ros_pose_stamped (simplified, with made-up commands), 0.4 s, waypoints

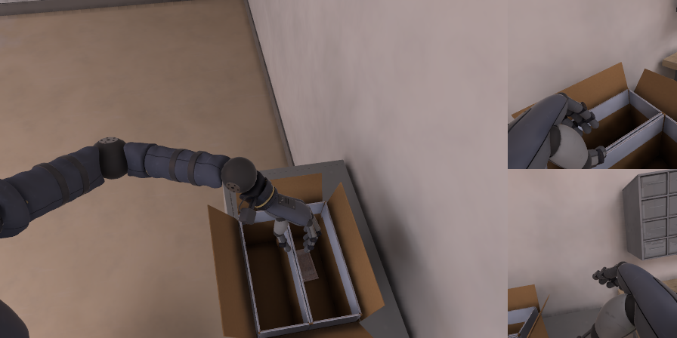R 536 -171 347, 54 62 -56, 84 -41 35, 96, tips 15 -12 123, 21 106 124, 4 106 125, -13 107 122, -28 104 102. L 649 208 265, 8 -40 -91, -98 16 -15, 28, tips 15 -25 124, 21 -68 125, 4 -68 125, -12 -69 122, -27 -71 109. Camera 477 -122 1087, 11 55 -82, 99 -17 2
right_pose: {position: {x: 0.5359, y: -0.1711, z: 0.3469}, orientation: {x: -0.705, y: -0.534, z: -0.457, w: 0.096}}
right_gripper: {position: 0.0960}
right_thumb: {thumb_x: 0.0149, thumb_y: -0.0120, thumb_z: 0.1231}
right_index: {index_x: 0.0211, index_y: 0.1056, index_z: 0.1242}
right_middle: {middle_x: 0.0039, middle_y: 0.1063, middle_z: 0.1253}
right_ring: {ring_x: -0.0126, ring_y: 0.1067, ring_z: 0.1216}
right_little: {little_x: -0.0281, little_y: 0.1044, little_z: 0.1022}
left_pose: {position: {x: 0.6492, y: 0.2083, z: 0.2653}, orientation: {x: 0.622, y: -0.755, z: 0.181, w: 0.099}}
left_gripper: {position: 0.0277}
left_thumb: {thumb_x: 0.0151, thumb_y: -0.0252, thumb_z: 0.1244}
left_index: {index_x: 0.0210, index_y: -0.0679, index_z: 0.1254}
left_middle: {middle_x: 0.0041, middle_y: -0.0679, middle_z: 0.1249}
left_ring: {ring_x: -0.0124, ring_y: -0.0688, ring_z: 0.1217}
left_little: {little_x: -0.0274, little_y: -0.0707, little_z: 0.1091}

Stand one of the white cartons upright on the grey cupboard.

right_pose: {position: {x: 0.5360, y: -0.1713, z: 0.3468}, orientation: {x: -0.705, y: -0.534, z: -0.457, w: 0.096}}
left_pose: {position: {x: 0.6460, y: 0.2011, z: 0.2068}, orientation: {x: 0.623, y: -0.754, z: 0.181, w: 0.099}}
left_gripper: {position: 0.0276}
left_thumb: {thumb_x: 0.0147, thumb_y: -0.0258, thumb_z: 0.1239}
left_middle: {middle_x: 0.0041, middle_y: -0.0680, middle_z: 0.1249}
left_ring: {ring_x: -0.0125, ring_y: -0.0687, ring_z: 0.1217}
left_little: {little_x: -0.0273, little_y: -0.0713, little_z: 0.1092}
